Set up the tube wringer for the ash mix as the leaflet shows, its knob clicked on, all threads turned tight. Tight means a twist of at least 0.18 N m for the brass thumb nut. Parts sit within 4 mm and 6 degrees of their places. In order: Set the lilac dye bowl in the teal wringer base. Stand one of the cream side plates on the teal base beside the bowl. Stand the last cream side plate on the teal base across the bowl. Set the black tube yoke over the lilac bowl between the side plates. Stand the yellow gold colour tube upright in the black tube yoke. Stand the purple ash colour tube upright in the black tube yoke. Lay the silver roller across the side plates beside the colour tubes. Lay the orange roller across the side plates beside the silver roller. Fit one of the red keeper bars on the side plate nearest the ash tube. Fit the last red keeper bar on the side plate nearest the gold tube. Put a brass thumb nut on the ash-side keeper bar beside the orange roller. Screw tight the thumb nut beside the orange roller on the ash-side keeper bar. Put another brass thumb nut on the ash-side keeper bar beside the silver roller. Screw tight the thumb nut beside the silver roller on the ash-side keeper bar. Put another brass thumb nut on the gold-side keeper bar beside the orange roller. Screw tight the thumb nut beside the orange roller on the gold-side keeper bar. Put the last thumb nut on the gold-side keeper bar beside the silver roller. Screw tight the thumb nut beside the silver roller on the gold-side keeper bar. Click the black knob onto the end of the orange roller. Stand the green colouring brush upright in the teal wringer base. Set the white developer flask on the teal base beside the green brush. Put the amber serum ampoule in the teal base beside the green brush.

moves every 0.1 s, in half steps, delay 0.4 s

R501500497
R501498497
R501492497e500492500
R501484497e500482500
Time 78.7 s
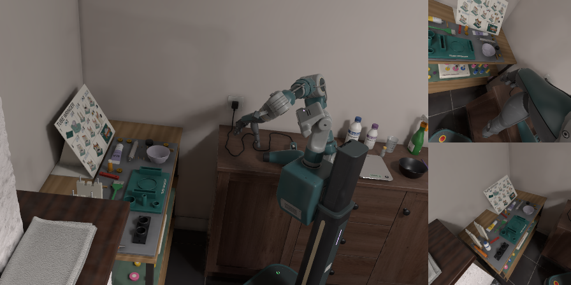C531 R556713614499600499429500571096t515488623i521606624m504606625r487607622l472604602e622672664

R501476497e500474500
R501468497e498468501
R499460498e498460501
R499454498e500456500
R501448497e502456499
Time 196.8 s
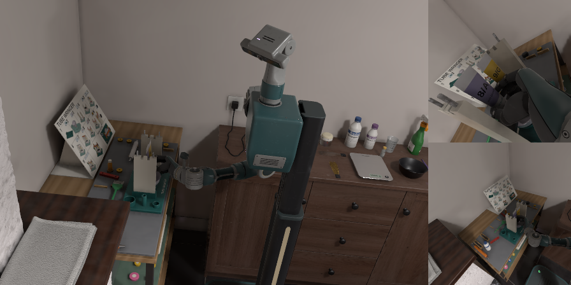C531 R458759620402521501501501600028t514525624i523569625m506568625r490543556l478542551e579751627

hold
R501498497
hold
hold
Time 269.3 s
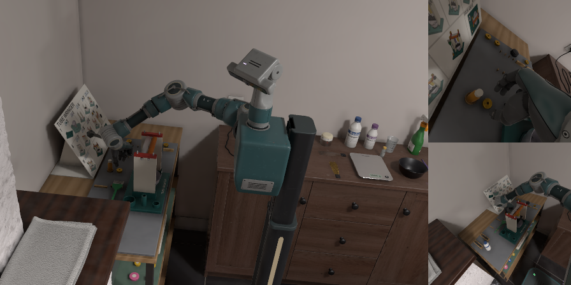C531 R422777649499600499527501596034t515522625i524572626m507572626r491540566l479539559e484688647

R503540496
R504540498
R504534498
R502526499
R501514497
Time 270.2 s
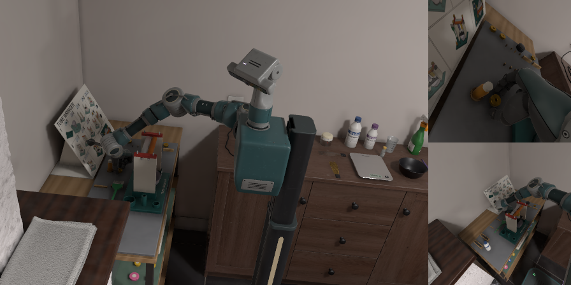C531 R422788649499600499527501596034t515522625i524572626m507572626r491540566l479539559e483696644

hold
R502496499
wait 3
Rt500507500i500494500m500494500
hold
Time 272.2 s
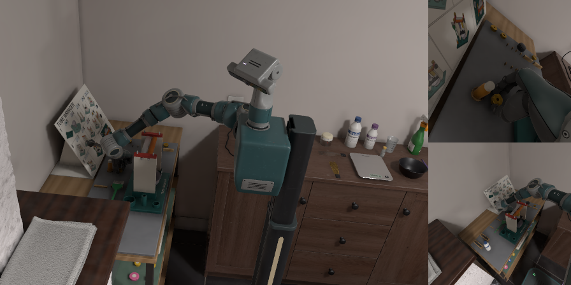C531 R421789649499600499526501596018t515531624i524564626m506564625r491540562l479540556e483696643

R504484498
Rr500501498l500501498
hold
hold
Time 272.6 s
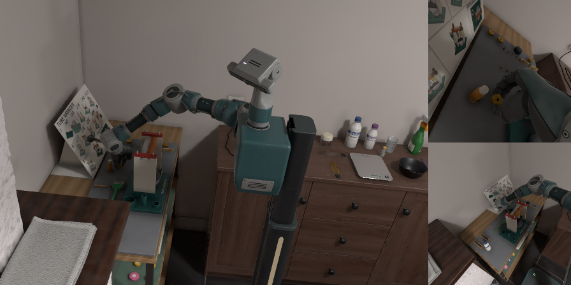C531 R421782649499600499526501596018t515531624i524563625m506564625r490540559l479541554e483692645

R508484489499488498500r500501499l500501499
R514466479496472497500
R519446470494456496500
R522436464493444495500r499502499
R524430459492436493500
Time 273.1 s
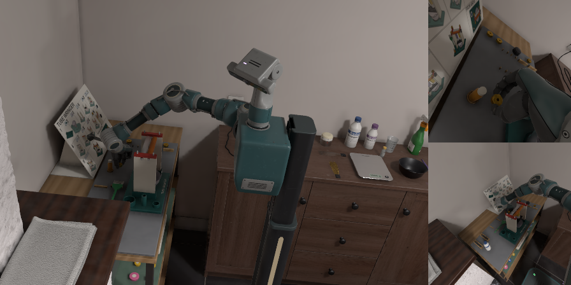C531 R422781649499600499526501596018t515531624i524563625m506564625r490541557l478541552e484690646

R525428456491432491500e548464550
R525426456491430491500
R526428458490430494500
R527430460491430496500
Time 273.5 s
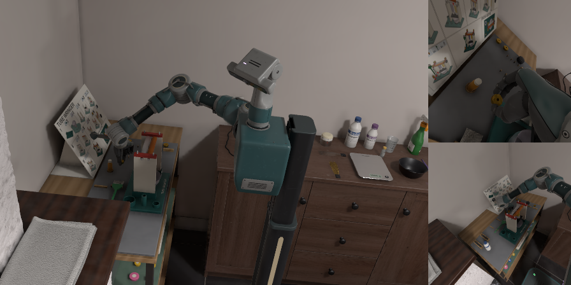C531 R425772643502600496498504600018t515531624i524563625m506564625r490542556l478542551e489682653

R527434460491430496500
R526438462493430495500e550478533
R526440462494430496500e548480529
R527444464492430497500e547486526
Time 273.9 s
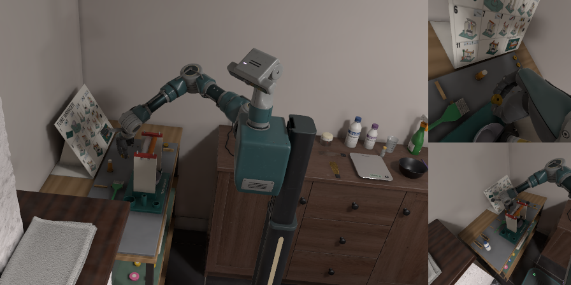C531 R430757635510599493450511586018t515531624i524563625m506564625r490543556l478542551e499674663

R528446466492430497500
R528450468492430497500
R529454469493430499500
R530458471493430499500
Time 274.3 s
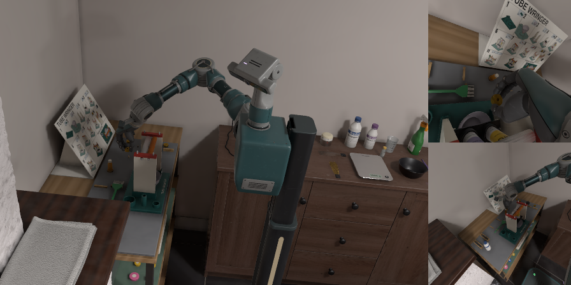C531 R436743627516599495415516550018t515531624i524563625m506564625r490543556l478542551e510670670

R532462470493430499500
R533468472491430500500
R533472477491428500500e520502508
R534474478491428500500
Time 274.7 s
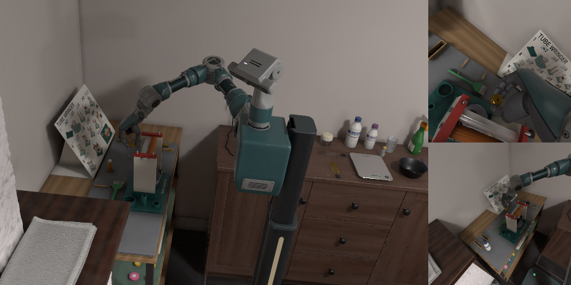C531 R441733621518598499402518501018t515531624i524563625m506564625r490543556l478542551e519669675

R532478479492430502500
R532482479492430502500
R532486479493428504500
R530490480493428504500
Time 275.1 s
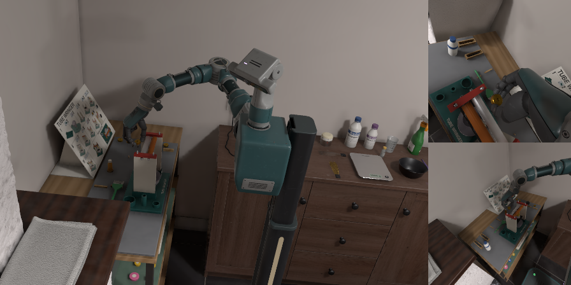C531 R448726615517598503414516452018t515531624i524563625m506564625r490543556l478542551e524670677

R531494482491430505500t501512497i498493498m500493497
R529496483491430505500e487502496
R528498484490430507500e480502492
R525500483490432507500e478504491
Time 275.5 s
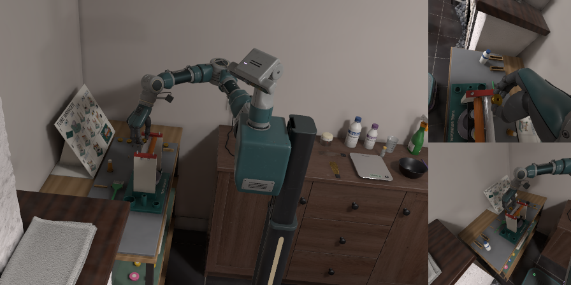C531 R454722612512599506448511415018t515531624i524563625m506564625r490543556l478542551e524672678

R524502486492438506500e477504489
R521504487494446505500
R519508488494456505500
R514520493496470502500
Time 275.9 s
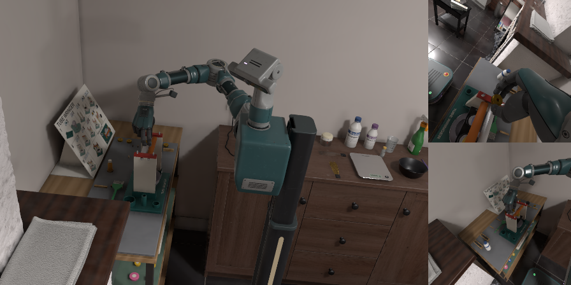C531 R459721608505600504496505400018t515530624i523563625m506564625r490543556l478542551e521672676

R510530497498484501500
R505522497
R504508498
hold
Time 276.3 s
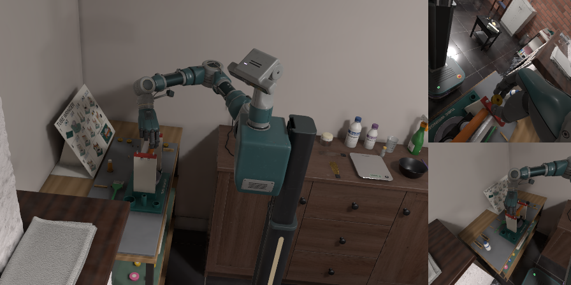C531 R463722606500600500535500406018t515530624i523563625m506564625r490543556l478542551e516674674

hold
hold
R502500499
R502502499
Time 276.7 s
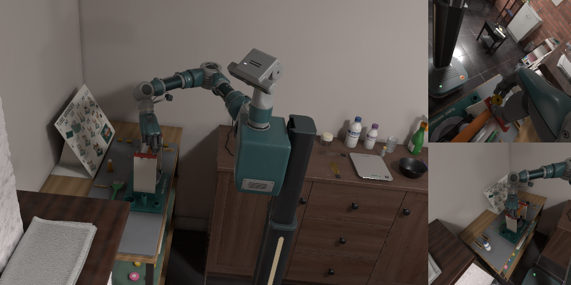C531 R464727605499600499542499409018t515530624i523563625m506564625r490543556l478542551e516675674

R504506498
R504510498
R504512498
R501512497
R501510497
R501510497t500513496m500495498
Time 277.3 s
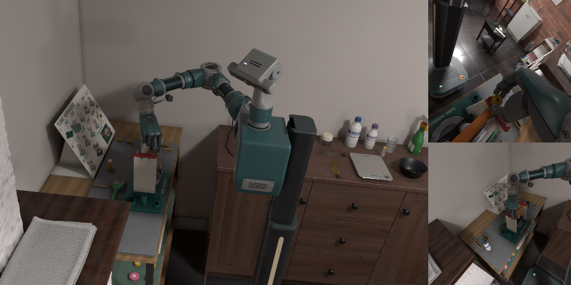C531 R464728606499600499541500409018t515530624i523563625m506564625r490543556l478542551e516676674

hold
hold
hold
hold
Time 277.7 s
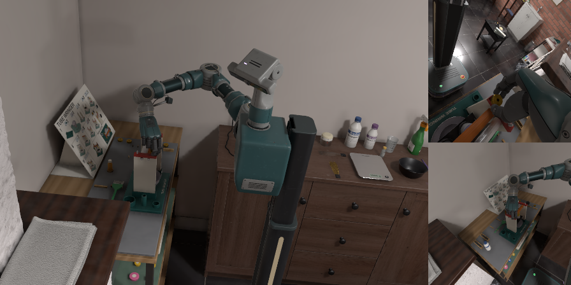C531 R464730606499600499541500409018t515530624i523563625m506564625r490543556l478542551e515677674

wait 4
R503498496502514499500
R504496498504534498500
R504496498502564499500
R504498498501590502500
R504498498501602502500t503512497m500494498
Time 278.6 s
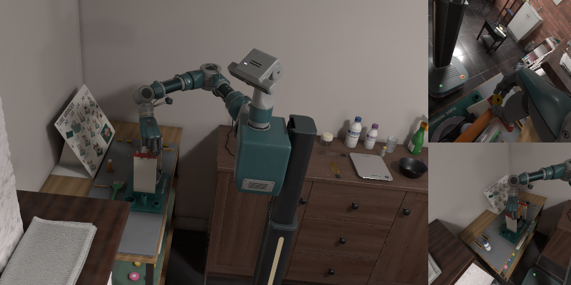C531 R464731606499600499540500409018t514531624i523563625m506564625r490543556l478542551e515677674

R503498496501602502500
R502498495501594502500e554500513
R502498495501588502500
R503498496501586502500
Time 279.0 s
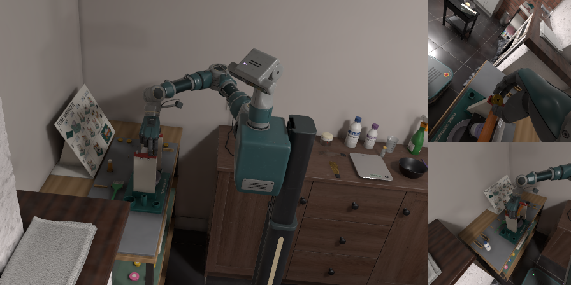C531 R465731606500600500491500400018t513531624i523563625m506564625r490543556l478542551e525678679

R503498496501586502500
R503498496501586502500
R503498496502588499500
R501498497502594499500
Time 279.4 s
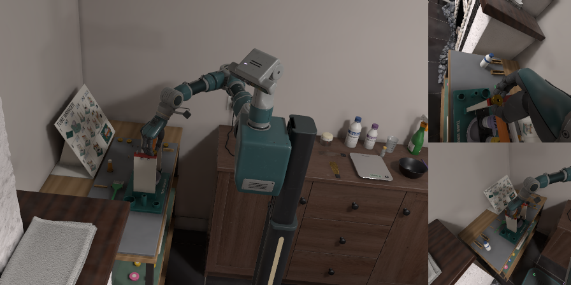C531 R465731606500600501437500422018t513530624i523563625m506564625r490543556l478542551e536678682

R500498496503600501500
R500498496503604501500
R501498497503606501500e384474440
R501498497503606501500e389472431
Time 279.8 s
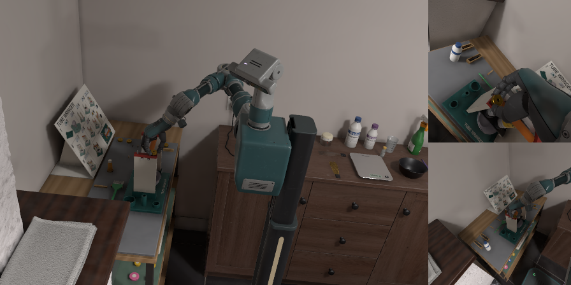C531 R465731605501600500402501481018t513530624i523563625m506564625r490543556l478542551e534678681

R501498497503606501500e402452422
R501498497504606498500t504512497e419428415
R502498499504608498500e438410413
R503498501504606498500e456412417
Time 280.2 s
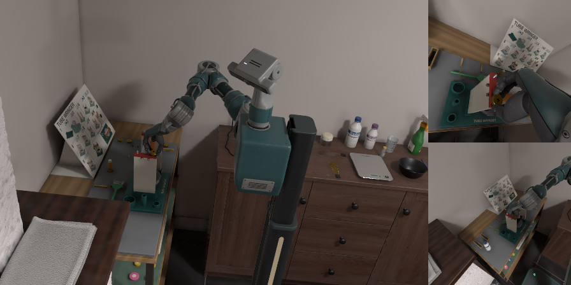C531 R465731605500600499415500552018t513530624i523563625m506564625r490543556l478542551e513674673

R503496501504578498500e476446447
R502496499502536499500
hold
hold
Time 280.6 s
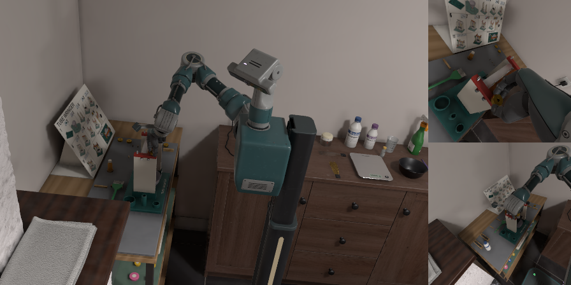C531 R464731605499600499474500597018t514530624i523563625m506564625r490543556l478542551e496660656

hold
R502498495502496499500t502511497i499494498m500495498
R504498496500490500500t501505499i500498499m500498499
R504496496500476500500t500499500i500501500m500501500
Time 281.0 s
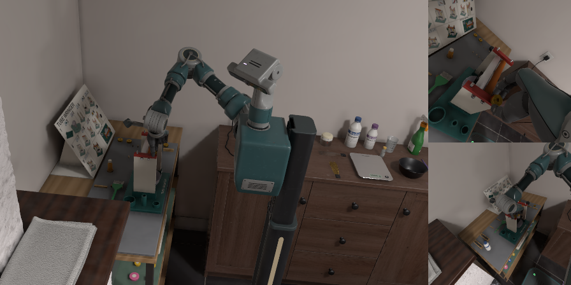C531 R464731605500600500499500600018t515530624i523563625m506564625r490543556l478542551e492654649

R504496498500458500500i500501500m500501500
R504498498500428500500t499498500i500501500m500502500e532494533
R504500498499404498500t499498500i500502500m500502500
R504498500499392498500t500496500i500503500m500504500e575506572
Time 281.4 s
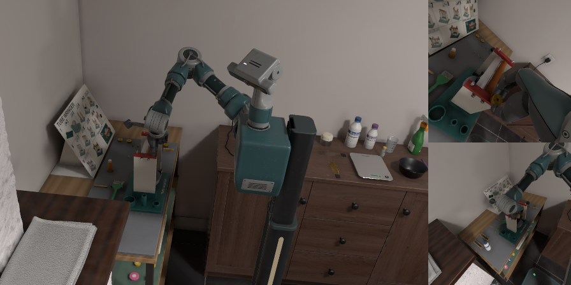C531 R465731605500600500493500600019t515530624i524564625m506564625r490543556l478542551e492654649

R504500500499388498500
R504500498499388498500m500501500r500499502l500499501e608562598
R504500498500390500500i500501500r501496504l501498504
R502498499498396501500r500499505l500499503
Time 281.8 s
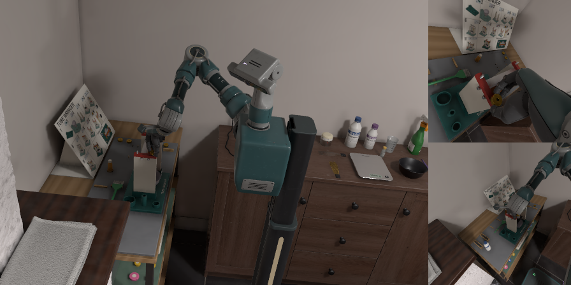C531 R465731605501600500442500581024t515527625i524567625m506567625r490543556l478542551e499653656

R502498499497402499500m500501500r500499503l501498505
R500500500497410499500m500501500r500501504l500500503
R499500498497416499500l500500502e557528520
R499500498497420499500r500501503l500500502
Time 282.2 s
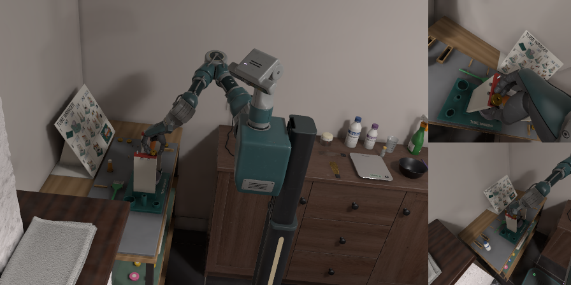C531 R465731605501600501401500515029t515524625i524569625m506569625r490541559l478541553e519662673

R497498499497420499500r500500502e518526509
R500498500498420501500
R500500500500420500500r500499501l501500501e483514497
R501500497500412500500r500499501e462518492
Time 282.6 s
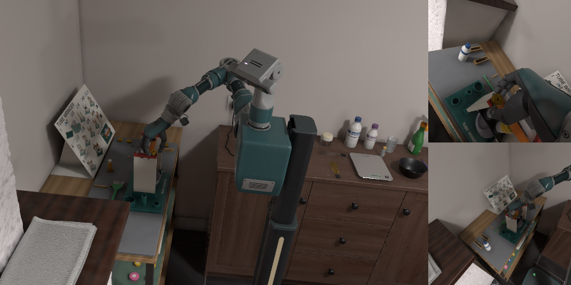C531 R465731605501600501412501453030t515524625i524569625m506570625r490541563l478540557e535671681

R501500497499406498500l501499501
R501500497497398499500
R500498496497392499500r500500501
R500498496499388498500e409490458
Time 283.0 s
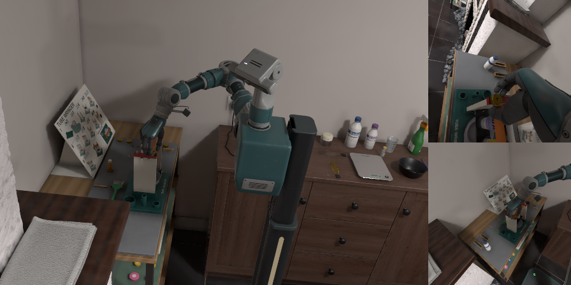C531 R464730606500600501452501412030t515524625i524569625m506570625r490541565l479540559e535674681

R500498496499388498500
R501498497500388500500
R503500496500388500500e420490444
R503500496500388500500e428482442
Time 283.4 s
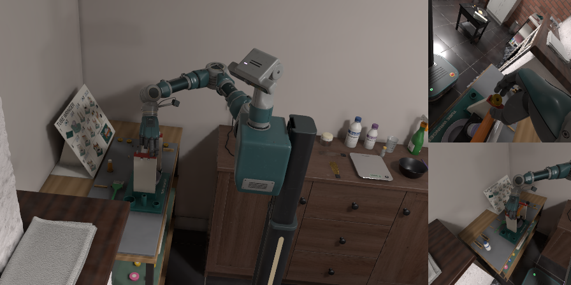C531 R464730606500600500514500401030t515524625i524569625m506570625r490540566l479539560e521676677

R503498496502388499500
R503500496502388499500e444482443
R501500497502388499500e455454442
R502498499500388500500e467446447
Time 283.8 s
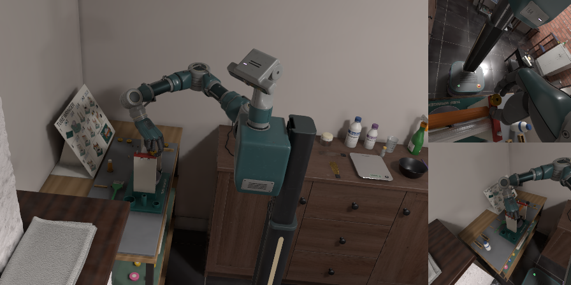C531 R464730605500600500587500450030t515524625i524569625m506570625r490540566l479539560e503674666

R504498498500390500500e482446460
R504500498500422500500e490460471
R504498498502464499500
hold
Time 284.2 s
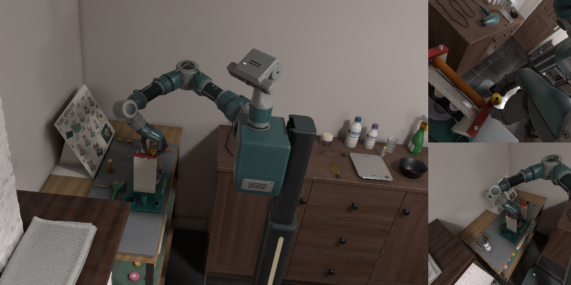C531 R464731605500600500596500528030t515524625i524569625m506570625r490540566l479539560e492669655

hold
R501500497
hold
hold
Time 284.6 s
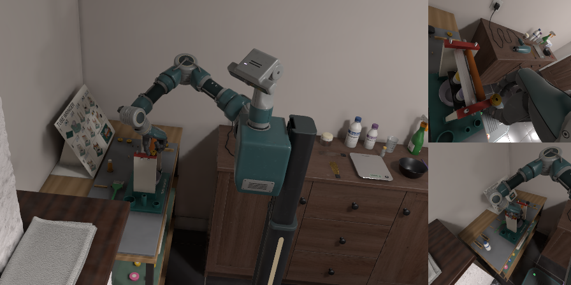C531 R464731605500600500573499568030t515524625i524569625m506570625r490540566l479539560e489660649

R503500496
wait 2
R501500497t500502500i500499500m500499500
R501500497500502500500t500506500i500495500m500495500
R501500497500504500500i500495500
R502498499500508500500t500505500i500495500m500495500
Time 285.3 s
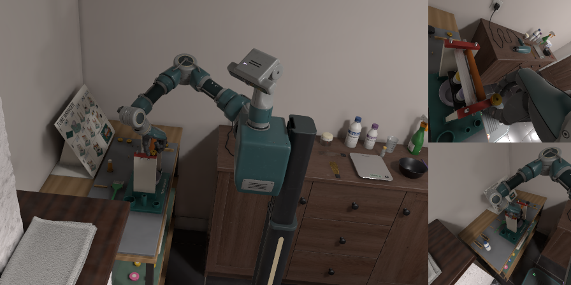C531 R464731605500600501574499568030t515524625i524569625m506570625r490540566l479539560e489661648

R502498499501512502500t500505500i500500499m501500500
R501500497501518502500t500503499i500497499m500498499r500500499
R501500497500532500500t501508497i499495498m500496498r500500498l500501498
R502498499500550500500t502512496i499492498m499493497r500500497l500500497e508504512
R502498499501576502500r500500497
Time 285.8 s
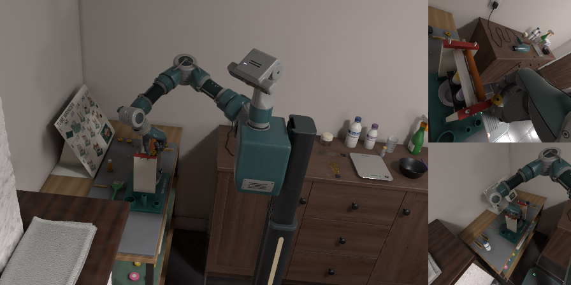C531 R464731605501600500576499565021t515529625i524565626m506566626r490540566l479539560e489661648

R502498499501596502500m500494498r500500497l501500497e526508534
R502498499499606503500r500500497
R503498501501608502500r500500497l501501498e547508553
R503498501501610502500r500500497l500500498
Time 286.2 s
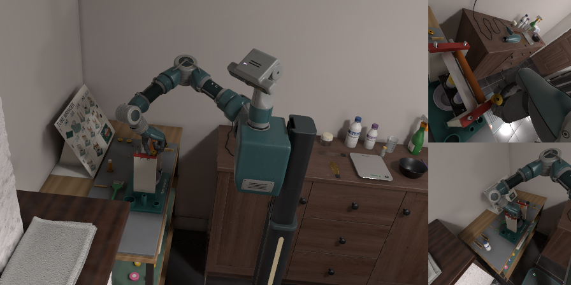C531 R464731605501600501589499546019t514531624i524565625m506565625r490540564l479539558e490662650

R504498498501610502500e566508559
R504498498501608502500r500501497l500500498
R504498500501608502500e583526561
R504498500501610502500
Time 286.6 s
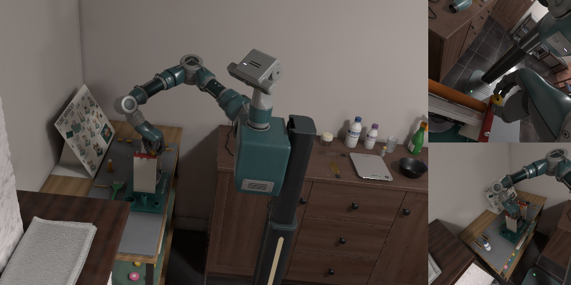C531 R464731605500600501597500475018t514531624i524564625m506565625r490540561l479540555e497664658

R504498498501610502500t503511497r499501499l500501499
R504498498501606502500e587514539
R505498497501600502500
R504498496501592502500r500501499l500501499
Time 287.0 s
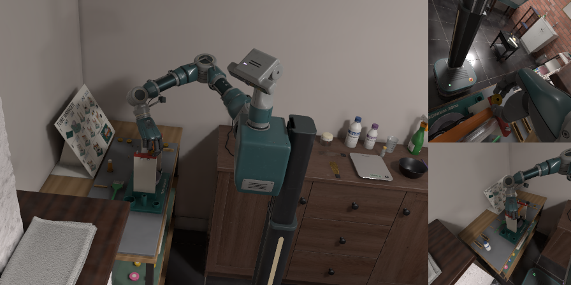C531 R464731605500600501550501414018t515531624i524564625m506564625r491541557l479540552e512667671

R504498496501584502500
R503498496501580502500
R504500496501580502500e524522508
R504500496503580501500e507526505
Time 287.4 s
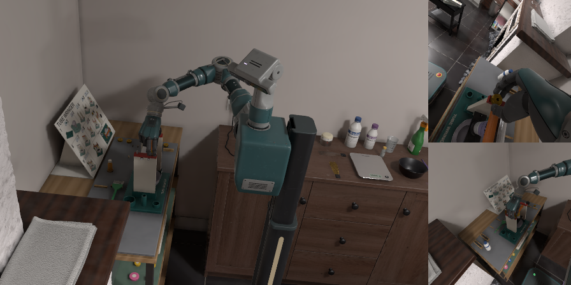C531 R464731606501600501485501401018t515531624i524564625m506564625r490542557l479541552e529670679

R503500496503582501500
R501500497503586501500
R501500497503590501500
R503500496503594501500
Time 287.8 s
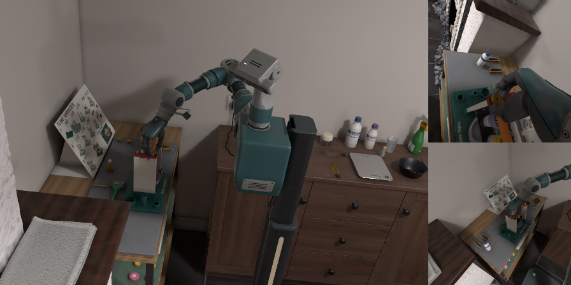C531 R465731605500600500426500432018t515531624i524564625m506564625r490542556l478542551e537673682

R502500495504600500500
R500500496504606500500
R500500496504610500500e380468426
R501500497504610500500e394466419
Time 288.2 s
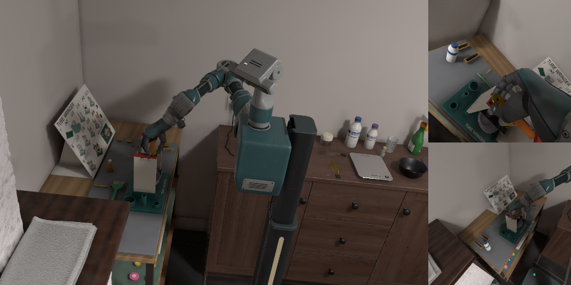C531 R465731605500600499401500487018t515531624i524564625m506564625r490542556l478542551e531673680

R503500496504610500500t504512497r500501500e412454414
R501498497504610500500e433434411
R501498497504610500500e449440421
R502498499504580498500e470462446
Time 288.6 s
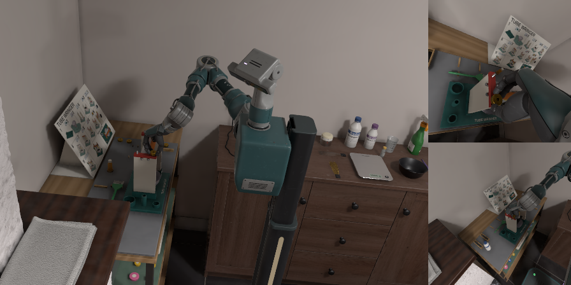C531 R465731605500600499418501557018t515531624i524564625m506564625r490542556l478542551e508667669

R502498499504538498500
hold
hold
hold
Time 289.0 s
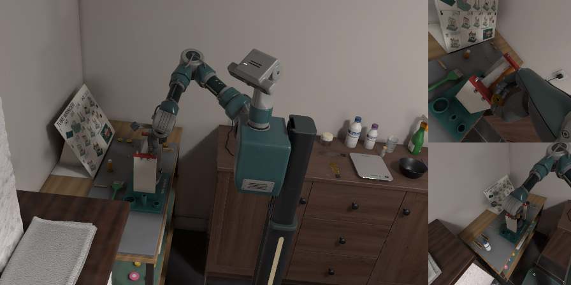C531 R465731605499600499473501596018t516531624i524564625m506564625r490543556l478542551e494655652

R500498496500496500500t501508498i499496499m500497499
R501498497500490500500t500502500i500499500m500499500
R501498497500474500500t500499500i500501500m500501500
R504498498500456500500t500499500i500501500m500502500
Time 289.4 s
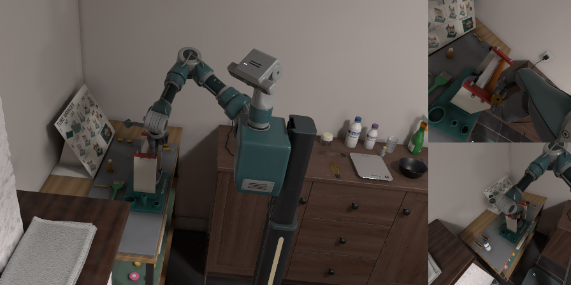C531 R465731605500600500499500600018t516531624i524564625m506564625r490543556l478542551e492653648

R504498498499428498500t500498500i500502500m500502500
R504500498499404498500t500498500i500503500m500502500e552498554
R504498500499392498500t500497500i500503500m500503500
R504498498499390498500i500501500
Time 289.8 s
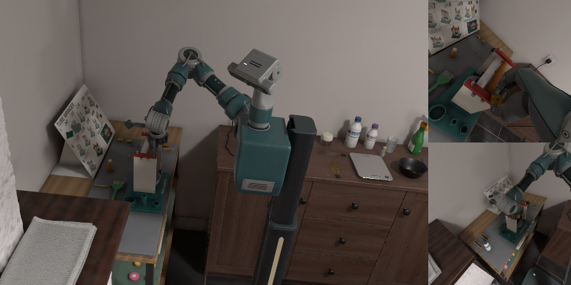C531 R464731605500600500490500600020t516530625i525565625m506565625r490543556l478542551e493653649

R504500498499388498500t500498500m500501500r500499502l500499501e607558596
R502500499500390500500t500498500r500497503l500499504
R503498501498396501500t499499500i499501500r500498506l500499503
R502498499497402499500r500499505l501499505
